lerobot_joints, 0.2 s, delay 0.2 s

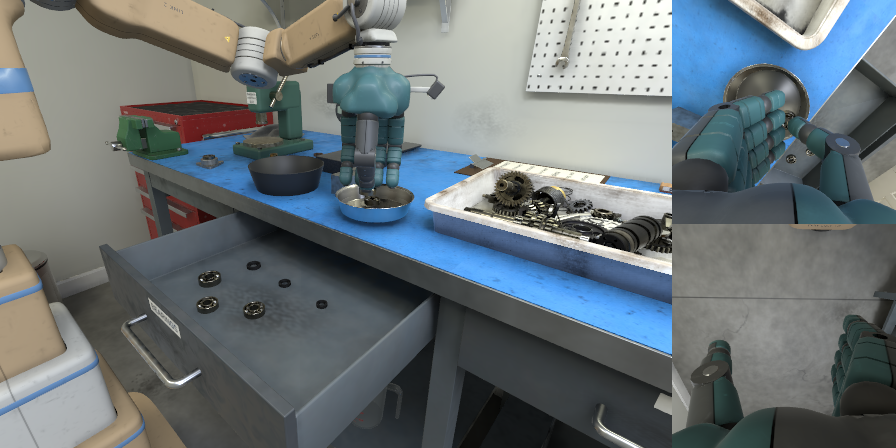R joints 51 13 52 15 -101 -84, 661 -241 141, 0 0 -100, 0 100 0, 156, tips 0 -96 181, 43 93 184, 14 93 184, -14 93 184, -43 93 184. L joints 15 65 92 -113 105 -51, 447 550 242, 0 -1 -100, 52 -85 1, 3, tips 0 20 179, 43 -9 183, 14 -9 183, -14 -9 183, -43 -9 183. Torso joints 555. Camera 832 47 422, -62 67 -40, 74 68 -1
{"right_j1.pos": 50.7, "right_j2.pos": 12.7, "right_j3.pos": 52.2, "right_j4.pos": 14.5, "right_j5.pos": -100.8, "right_j6.pos": -83.5, "right_grip.pos": 100, "right_thumb_x.pos": 0.0, "right_thumb_y.pos": -95.8, "right_thumb_z.pos": 180.6, "right_index_x.pos": 42.7, "right_index_y.pos": 92.9, "right_index_z.pos": 183.7, "right_middle_x.pos": 14.2, "right_middle_y.pos": 92.9, "right_middle_z.pos": 183.7, "right_ring_x.pos": -14.2, "right_ring_y.pos": 92.9, "right_ring_z.pos": 183.7, "right_little_x.pos": -42.7, "right_little_y.pos": 92.9, "right_little_z.pos": 183.7, "left_j1.pos": 15.4, "left_j2.pos": 65.3, "left_j3.pos": 92.2, "left_j4.pos": -113.2, "left_j5.pos": 104.7, "left_j6.pos": -51.5, "left_grip.pos": 2, "left_thumb_x.pos": 0.0, "left_thumb_y.pos": 19.6, "left_thumb_z.pos": 178.9, "left_index_x.pos": 42.7, "left_index_y.pos": -9.1, "left_index_z.pos": 182.7, "left_middle_x.pos": 14.2, "left_middle_y.pos": -9.1, "left_middle_z.pos": 182.8, "left_ring_x.pos": -14.2, "left_ring_y.pos": -9.1, "left_ring_z.pos": 182.8, "left_little_x.pos": -42.7, "left_little_y.pos": -9.0, "left_little_z.pos": 182.7, "t1.pos": 555.1}

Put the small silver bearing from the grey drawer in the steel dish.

{"right_j1.pos": 50.8, "right_j2.pos": 12.8, "right_j3.pos": 52.2, "right_j4.pos": 14.5, "right_j5.pos": -100.8, "right_j6.pos": -83.5, "right_grip.pos": 100, "right_thumb_x.pos": 0.0, "right_thumb_y.pos": -95.8, "right_thumb_z.pos": 180.6, "right_index_x.pos": 42.7, "right_index_y.pos": 92.8, "right_index_z.pos": 183.7, "right_middle_x.pos": 14.2, "right_middle_y.pos": 92.8, "right_middle_z.pos": 183.7, "right_ring_x.pos": -14.2, "right_ring_y.pos": 92.8, "right_ring_z.pos": 183.7, "right_little_x.pos": -42.7, "right_little_y.pos": 92.8, "right_little_z.pos": 183.7, "left_j1.pos": 14.8, "left_j2.pos": 65.5, "left_j3.pos": 91.3, "left_j4.pos": -113.9, "left_j5.pos": 103.6, "left_j6.pos": -49.8, "left_grip.pos": 0, "left_thumb_x.pos": 0.0, "left_thumb_y.pos": -4.2, "left_thumb_z.pos": 168.0, "left_index_x.pos": 42.7, "left_index_y.pos": 0.5, "left_index_z.pos": 178.2, "left_middle_x.pos": 14.2, "left_middle_y.pos": 0.5, "left_middle_z.pos": 178.2, "left_ring_x.pos": -14.2, "left_ring_y.pos": 0.5, "left_ring_z.pos": 178.2, "left_little_x.pos": -42.7, "left_little_y.pos": 0.5, "left_little_z.pos": 178.2, "t1.pos": 555.1}
